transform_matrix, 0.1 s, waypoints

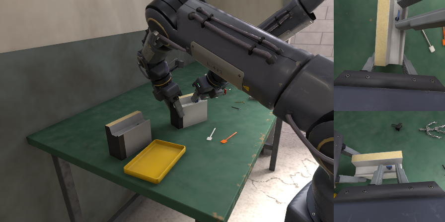R 647 129 99, 69 13 -71, 18 -98 0, 30. L 650 218 63, 6 -37 -93, -98 -18 0, 56. Camera -84 507 405, 87 -30 -40, -35 -94 -5
right matrix: 0.700 0.179 0.691 0.647 0.127 -0.984 0.126 0.129 0.703 -0.001 -0.711 0.099; gripper: 0.030
left matrix: 0.165 -0.984 0.062 0.650 -0.911 -0.177 -0.372 0.218 0.377 0.005 -0.926 0.063; gripper: 0.056

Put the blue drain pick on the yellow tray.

right matrix: 0.706 0.175 0.686 0.649 0.124 -0.985 0.124 0.130 0.698 -0.003 -0.716 0.097
left matrix: 0.169 -0.983 0.068 0.649 -0.912 -0.182 -0.368 0.217 0.375 0.000 -0.927 0.063; gripper: 0.046
